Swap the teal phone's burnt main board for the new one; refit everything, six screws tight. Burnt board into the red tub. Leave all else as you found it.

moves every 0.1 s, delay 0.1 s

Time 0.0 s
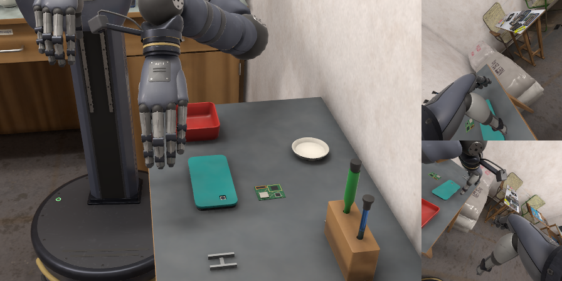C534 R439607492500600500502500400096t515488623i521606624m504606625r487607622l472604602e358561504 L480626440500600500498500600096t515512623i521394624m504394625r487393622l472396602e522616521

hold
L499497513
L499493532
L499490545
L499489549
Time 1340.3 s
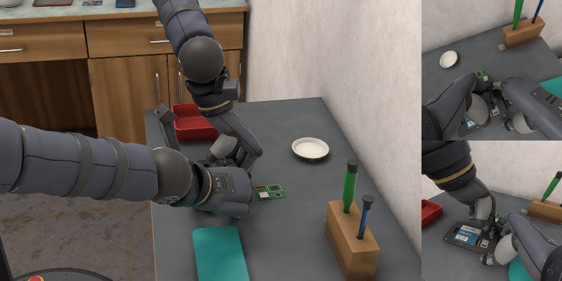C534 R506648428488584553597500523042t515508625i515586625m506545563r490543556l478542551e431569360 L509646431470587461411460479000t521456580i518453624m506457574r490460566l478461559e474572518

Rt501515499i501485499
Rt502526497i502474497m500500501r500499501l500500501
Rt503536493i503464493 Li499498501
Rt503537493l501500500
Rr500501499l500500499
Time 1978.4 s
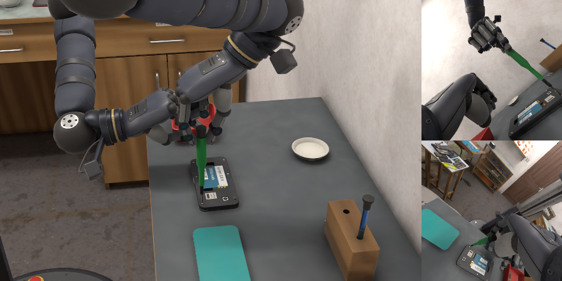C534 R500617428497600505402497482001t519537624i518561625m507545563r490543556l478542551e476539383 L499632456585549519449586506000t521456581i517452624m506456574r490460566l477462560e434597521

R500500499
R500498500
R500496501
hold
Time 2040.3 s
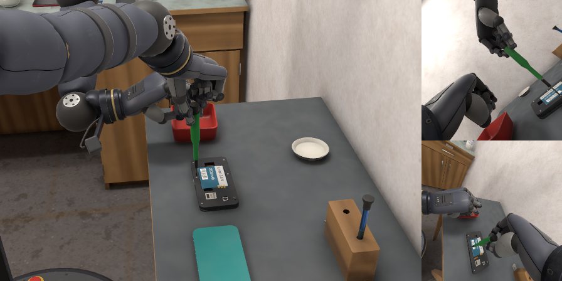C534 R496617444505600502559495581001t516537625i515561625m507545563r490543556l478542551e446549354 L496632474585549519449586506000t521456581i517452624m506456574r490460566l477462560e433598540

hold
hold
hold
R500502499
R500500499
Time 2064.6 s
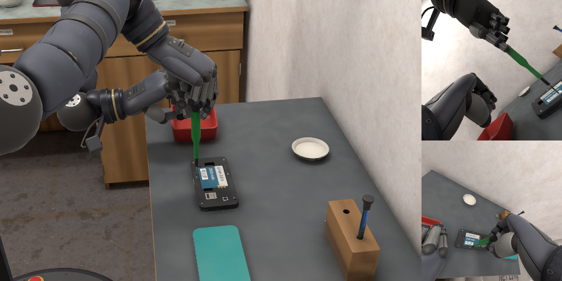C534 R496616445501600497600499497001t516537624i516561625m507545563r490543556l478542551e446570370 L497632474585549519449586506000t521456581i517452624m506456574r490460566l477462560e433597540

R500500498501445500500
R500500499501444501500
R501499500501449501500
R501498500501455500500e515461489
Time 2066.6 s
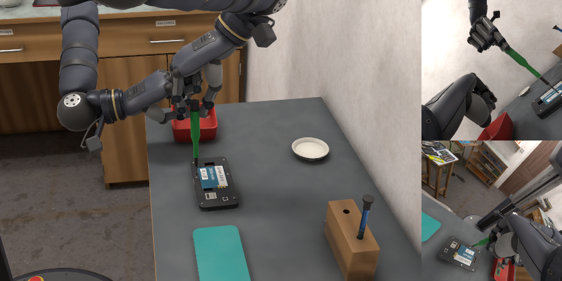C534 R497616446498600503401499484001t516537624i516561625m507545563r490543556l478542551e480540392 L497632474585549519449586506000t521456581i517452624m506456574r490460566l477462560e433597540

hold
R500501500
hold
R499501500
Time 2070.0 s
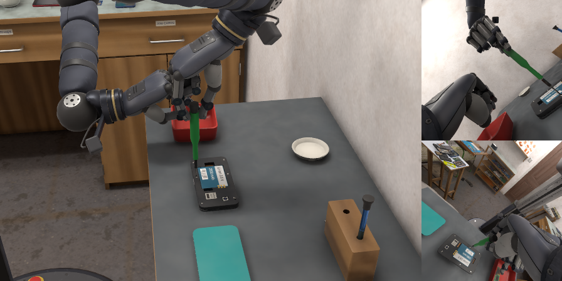C534 R497617446498600502403499477001t516537624i516561625m507545563r490543556l478542551e481540395 L497632474585549519449586506000t521456581i517452624m506456574r490460566l477462560e433597540

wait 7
R500502499
R500503499
hold
hold
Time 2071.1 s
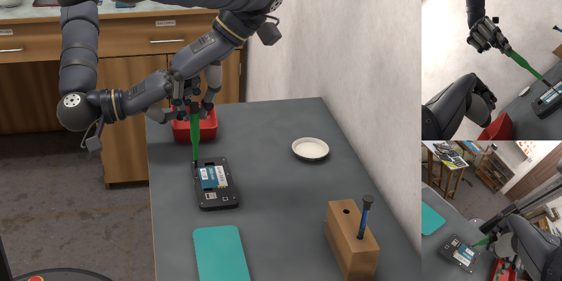C534 R497617446498600502403499476001t516537624i516561625m507545563r490543556l478542551e481540395 L497632474585549519449586506000t521456581i517452624m506456574r490460566l477462560e433597540

R500502500
R500503500
hold
R500503500500501500500
R501503500500507500500
R501503499500514500500
R501503499500523500500
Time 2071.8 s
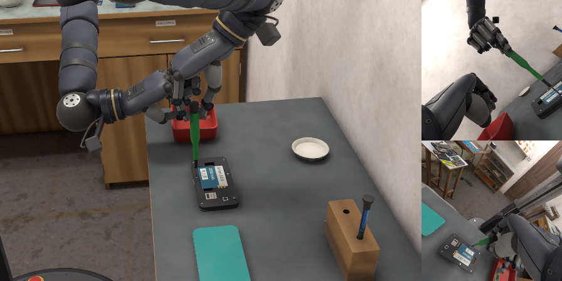C534 R497617446498600502401499483001t515537624i516561625m507545563r490543556l478542551e480541394 L497632474585549519449586506000t521456581i517452624m506456574r490460566l477462560e433597540

R501503498500531500500e491504479
R501503498500534500500
R500503498500534500500
R499503499501534500500e486503472
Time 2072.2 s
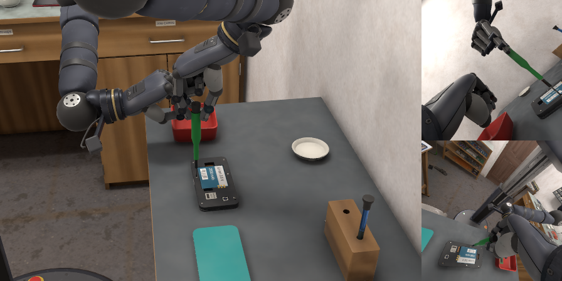C534 R497617446499600502402499520001t515537624i516561625m507545563r490543556l478542551e477542387 L497632474585549519449586506000t521456581i517452624m506456574r490460566l477462560e433597540

R500503498501534500500
R500503498500535500500
R500503498500534500500
R499503498500527500500
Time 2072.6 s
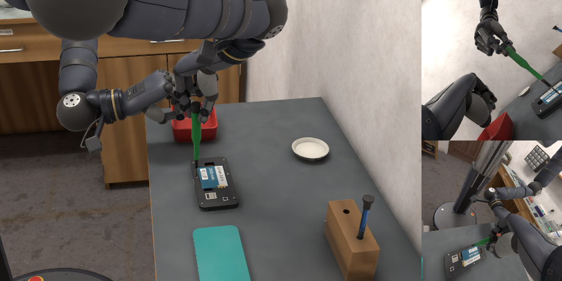C534 R497617445501600503424499565001t515537624i516561625m507545563r490543556l478542551e471542376 L497632474585549519449586506000t521456581i517452624m506456574r490460566l477462560e433597540

R499503499500520500500e489497484
R500503500500511500500
hold
hold
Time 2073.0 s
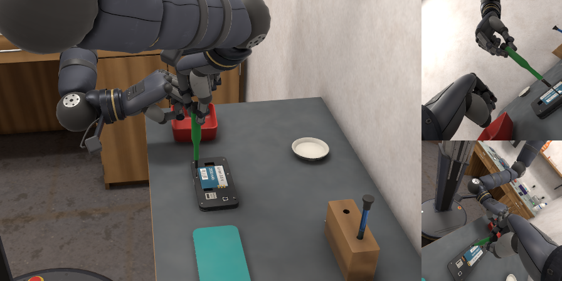C534 R497617445502600502447499585001t515537624i516561625m507545563r490543556l478542551e466542369 L496632474585549519449586506000t521456581i517452624m506456574r490460566l477462560e433597540

hold
R499503498500507500500
R498503498500515500500
R498503498500524500500
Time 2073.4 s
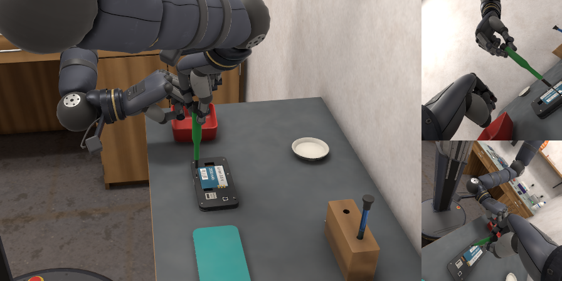C534 R498617445502600502450499587001t515537624i516561625m507545563r490543556l478542551e465542368 L497632474585549519449586506000t521456581i517452624m506456574r490460566l477462560e433597540

R499503498500531500500
R499503498500534500500e485493482
R498504499500534500500
R498504499500533500500
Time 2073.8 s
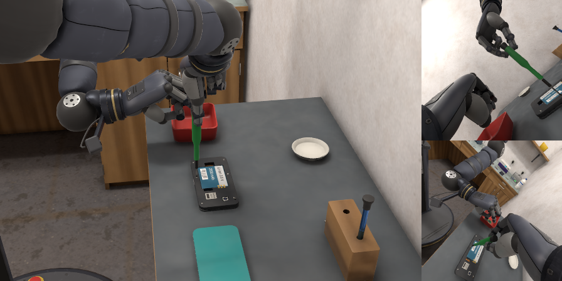C534 R497617444503600501495499600001t515537624i516561625m507545563r490543556l478542551e458539359 L497632474585549519449586506000t521456581i517452624m506456574r490460566l477462560e433597540

R497503500500533501500e485504488
R498503500500533501500e478522490
R498504499500533500500
R499503498500528500500
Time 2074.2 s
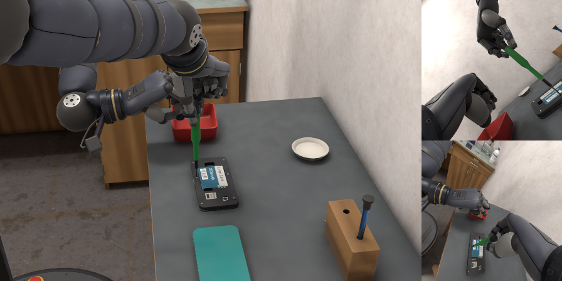C534 R497617445503600500542499591001t515537624i516561625m507545563r490543556l478542551e450544356 L497632474585549519449586506000t521456581i517452624m506456574r490460566l477462560e433597540

R500503499500521500500
R500503500500512500500
R500503500500505500500
hold
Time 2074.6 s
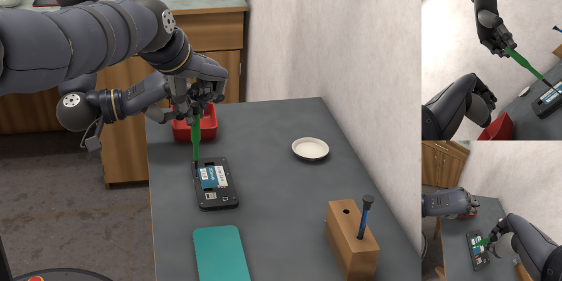C534 R496617444503600500563498578001t515537624i516561625m507545563r490543556l478542551e447549355 L497632474585549519449586506000t521456581i517452624m506456574r490460566l477462560e433597540

hold
R499502500
R499500500
R499498500
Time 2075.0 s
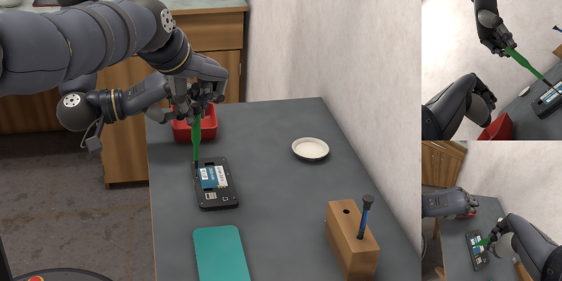C534 R496617444503600500564498577001t515537624i516561625m507545563r490543556l478542551e447549355 L497632474585549519449586506000t521456581i517452624m506456574r490460566l477462560e433597540

R500496500500498500500
R500497501500488499500
R499499501499478499500
R500499500500471499500e518474503
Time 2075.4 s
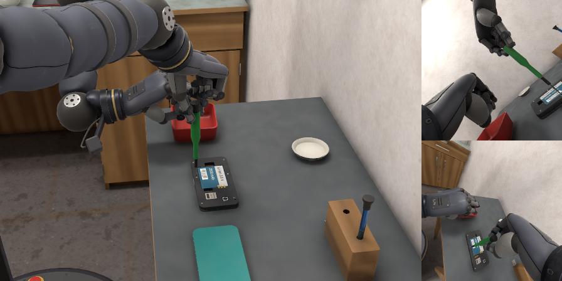C534 R496616444504600500554498584001t515537624i516561625m507545563r490543556l478542551e449545355 L497632474585549519449586506000t521456581i517452624m506456574r490460566l477462560e433597540

R501499500500469500500
R503500499500469500500
R502500500500466500500
R501499501500462500500e516503515
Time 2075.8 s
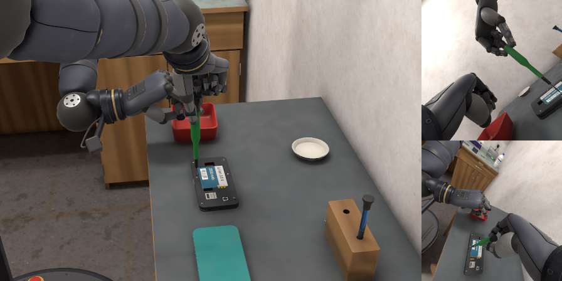C534 R497616444504600500518499598001t515537624i516561625m507545563r490543556l478542551e455538357 L497632474585549519449586506000t521456581i517452624m506456574r490460566l477462560e433597539

R500499502501460501500
R500500501501455501500e523506526
R500500501500448500500
R501499502500445500500
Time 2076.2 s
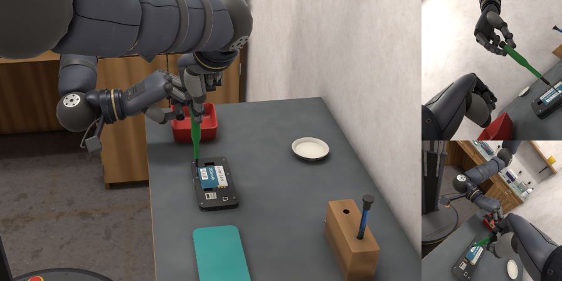C534 R497616444502600503460498591001t515537624i516561625m507545563r490543556l478542551e463540365 L497632474585549519449586506000t521456581i517452624m506456574r490460566l477462560e433598540

R501500502500444500500e530500546
R501500502500443500500
R501500502499443499500
R500500501499452499500e518495538
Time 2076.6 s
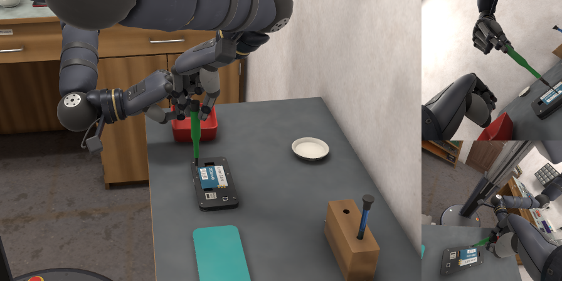C534 R497616445499600505403498522001t515537624i516561625m507545563r490543556l478542551e478541388 L497632474585549519449586506000t521456581i517452624m506456574r490460566l477462560e433597539

R500500500499464499500
R500501499499478500500
R500501500499491500500
R500501500
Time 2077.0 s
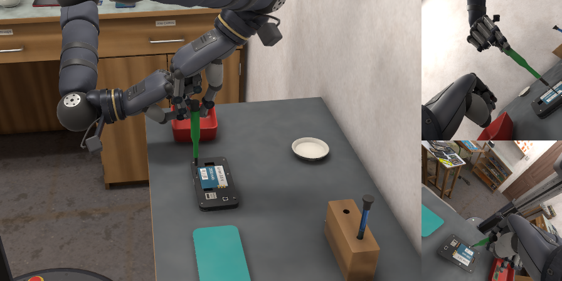C534 R497616446497600503403498478001t515537624i516561625m507545563r490543556l478542551e481539395 L497632474585549519449586506000t521456581i517452624m506456574r490460566l477462560e433597540

hold
R500501500
hold
hold
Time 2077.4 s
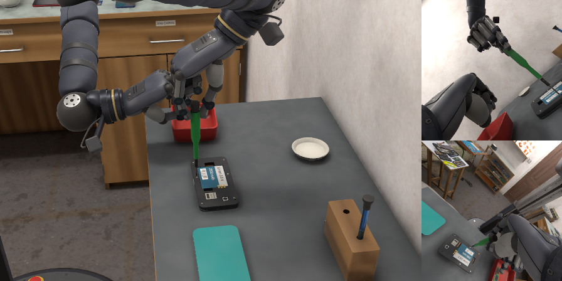C534 R497616446497600503403498477001t515537624i516561625m507545563r490543556l478542551e481539395 L497632474585549519449586506000t521456581i517452624m506456574r490460566l477462560e433597540

hold
R500501499
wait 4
R499500500
hold
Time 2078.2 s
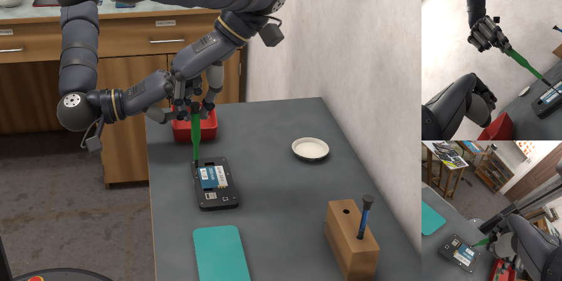C534 R497617445497600503403498477001t515537624i516561625m507545563r490543556l478542551e481540395 L497632474585549519449586506000t521456581i517452624m506456574r490460566l477462560e433597540

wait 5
R500499501
hold
hold
hold
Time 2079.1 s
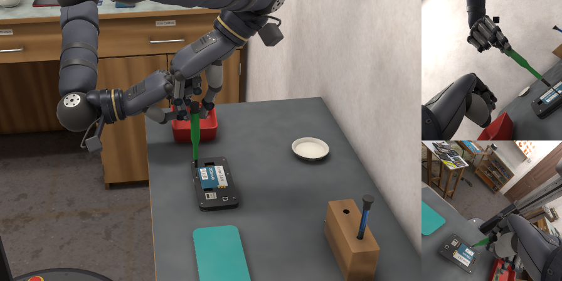C534 R497617446497600503403498477001t515537624i516561625m507545563r490543556l478542551e481540395 L497632474585549519449586506000t521456581i517452624m506456574r490460566l477462560e433597540

R500501500
R500502500
R500502500
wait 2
R500499500
R500498500
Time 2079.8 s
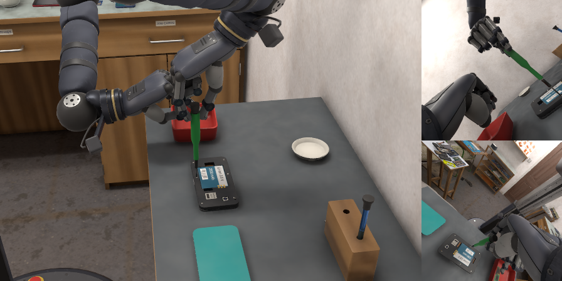C534 R497617446497600503403498477001t515537624i516561625m507545563r490543556l478542551e481540395 L497632474585549519449586506000t521456581i517452624m506456574r490460566l477462560e433597540

hold
hold
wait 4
R500500499
hold
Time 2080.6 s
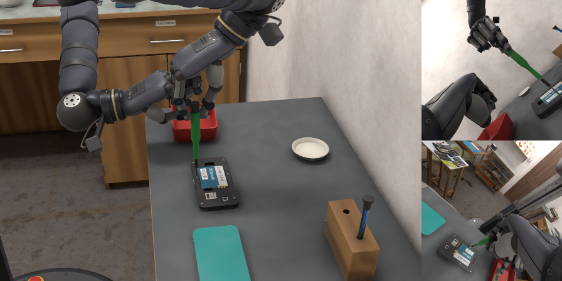C534 R497617446497600503403498477001t515537624i516561625m507545563r490543556l478542551e481540395 L497632474585549519449586506000t521456581i517452624m506456574r490460566l477462560e433597540

hold
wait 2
R499500501
hold
hold
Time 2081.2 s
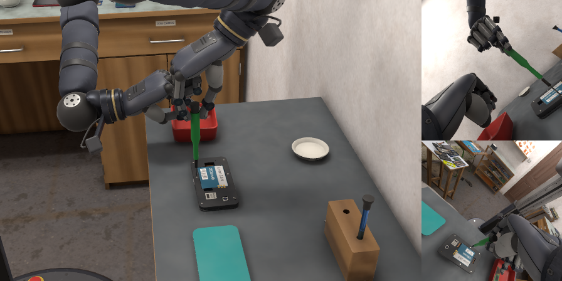C534 R497617445497600503403498477001t515537624i516561625m507545563r490543556l478542551e481540395 L497632474585549519449586506000t521456581i517452624m506456574r490460566l477462560e433597540

hold
R500501500
R500502500
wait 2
R500499500
R500498499
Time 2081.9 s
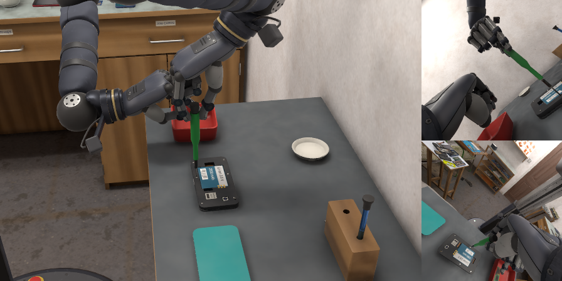C534 R497617446497600503403498477001t515537624i516561625m507545563r490543556l478542551e481540395 L497632474585549519449586506000t521456581i517452624m506456574r490460566l477462560e433597540

hold
R500499500
hold
hold
hold
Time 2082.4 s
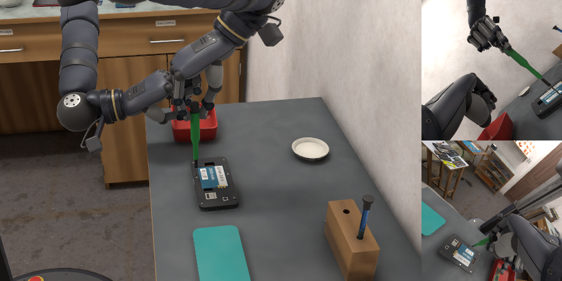C534 R497617445497600503403498477001t515537624i516561625m507545563r490543556l478542551e481540395 L497632474585549519449586506000t521456581i517452624m506456574r490460566l477462560e433597540

hold
hold
R500500500
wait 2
R500502500
R500503500
Rt504519493
hold
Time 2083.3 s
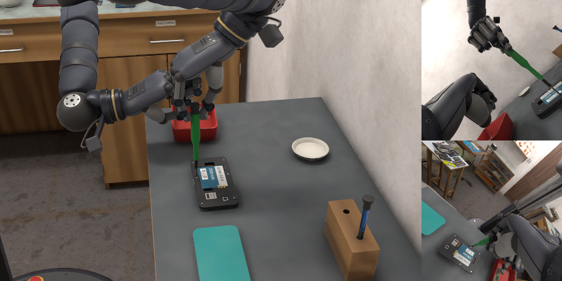C534 R497617445497600503403498477001t515537624i516561625m507545563r490543556l478542551e481540395 L497632474585549519449586506000t521456581i517452624m506456574r490460566l477462560e433597540

hold
R500502500
R500503500
hold
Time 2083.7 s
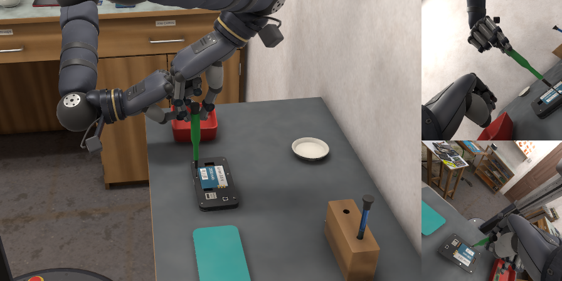C534 R497617446497600503403498477001t517537624i516561625m507545563r490543556l478542551e481540395 L497632474585549519449586506000t521456581i517452624m506456574r490460566l477462560e433597540

R500503500
R500503500500506500500
R500503500500513500500e497501492
R500503499500522500500
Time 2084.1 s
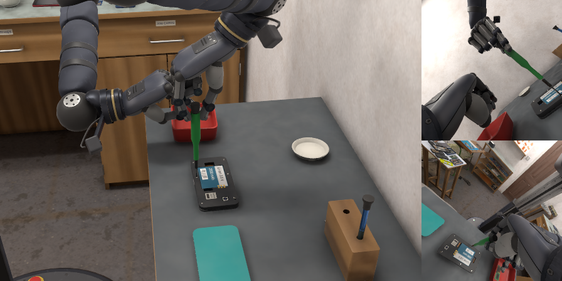C534 R497617446498600503402498482001t517537624i516561625m507545563r490543556l478542551e481540395 L497632474585549519449586506000t521456581i517452624m506456574r490460566l477462560e433597540

R500503498500528500500
R500503498501531500500e490505477
R500503498501532500500t502519493
R500503498500532500500
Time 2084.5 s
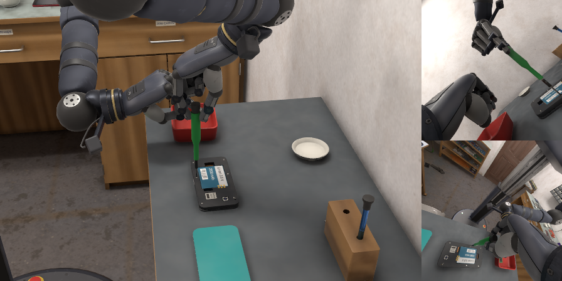C534 R497617446500600504404498528001t517537624i516561625m507545563r490543556l478542551e476542385 L497632474585549519449586506000t521456581i517452624m506456574r490460566l477462560e433597540

R499503498500531500500e487501475
R499503499500526500500
R500503499500519500500
R500503499501510500500
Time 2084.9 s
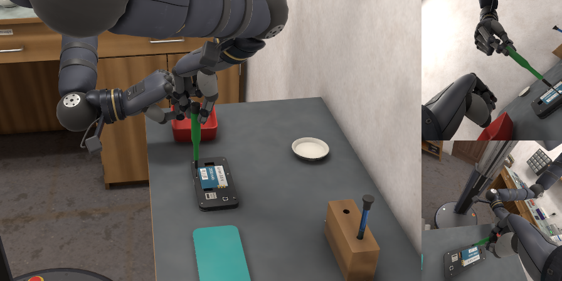C534 R497617445501600504419499559001t516537624i516561625m507545563r490543556l478542551e472542378 L497632474585549519449586506000t521456581i517452624m506456574r490460566l477462560e433597540

R500503499
hold
hold
R500503500499507501500
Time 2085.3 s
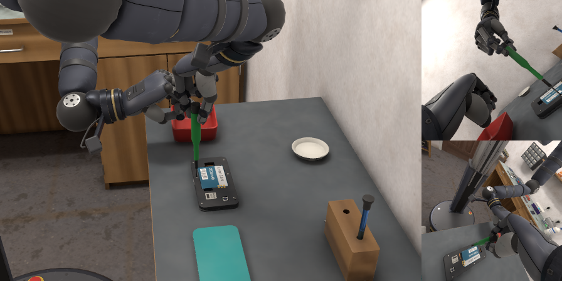C534 R497617445501600504423498563001t516537624i516561625m507545563r490543556l478542551e471542375 L497632474585549519449586506000t521456581i517452624m506456574r490460566l477462560e433597540

R499503499499514501500t501519493
R499503498500522500500
R499503498500528500500e484499478
R499503498500531500500
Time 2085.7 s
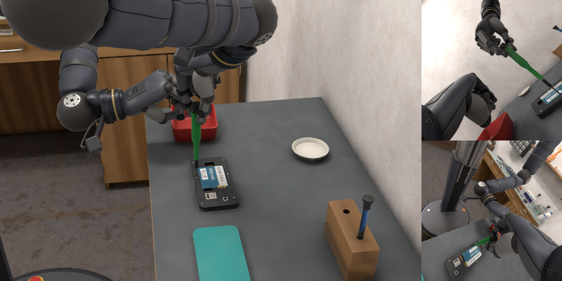C534 R497617445502600503445498583001t516537624i516561625m507545563r490543556l478542551e466542369 L497632474585549519449586506000t521456581i517452624m506456574r490460566l477462560e433597540

R499503498500532500500
R499503499500532500500e484494480
R499503499500531500500
R499503499500525500500
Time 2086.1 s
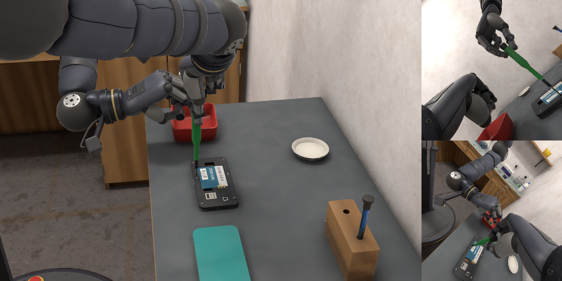C534 R497617445503600502487499599001t516537624i516561625m507545563r490543556l478542551e460539361 L497632474585549519449586506000t521456581i517452624m506456574r490460566l477462560e433597540

R498503499500518500500
R499503499500510500500
hold
R500503500500501500500
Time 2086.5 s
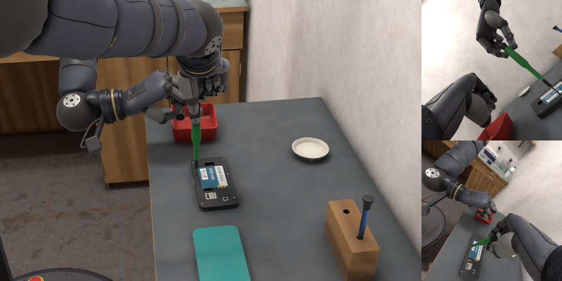C534 R497617445504600502504498600001t516537624i516561625m507545563r490543556l478542551e458538359 L497632474585549519449586506000t521456581i517452624m506456574r490460566l477462560e433597540

hold
hold
R499503498500506500500
R499504498500514500500
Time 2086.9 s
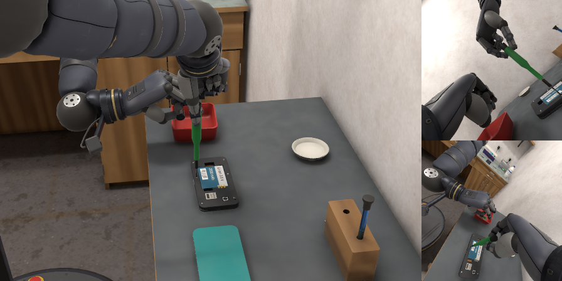C534 R497617445504600502505498600001t516537624i516561625m507545563r490543556l478542551e458538359 L497632474585549519449586506000t521456581i517452624m506456574r490460566l477462560e433597540

R498504499500522500500
R497504499499527501500e487511493
R498504499500530501500e481522493
R498504499500531500500
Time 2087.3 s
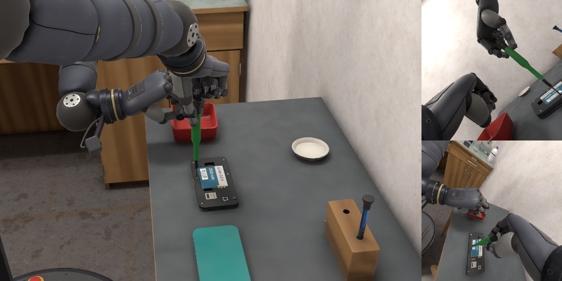C534 R497617445504600500538499593001t515537624i516561625m507545563r490543556l478542551e454539356 L497632474585549519449586506000t521456581i517452624m506456574r490460566l477462560e433597540

R499504499500532500500
R499504499500532500500
R500503500500526500500
R500503500499520500500
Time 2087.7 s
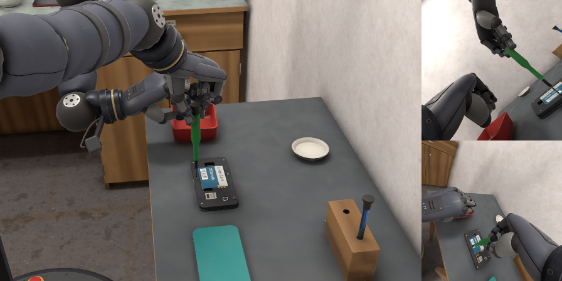C534 R496617445504600499574498567001t515537624i516561625m507545563r490543556l478542551e447550356 L496632474585549519449586506000t521456581i517452624m506456574r490460566l477462560e433597540

R500503499499512500500
hold
hold
R499502500
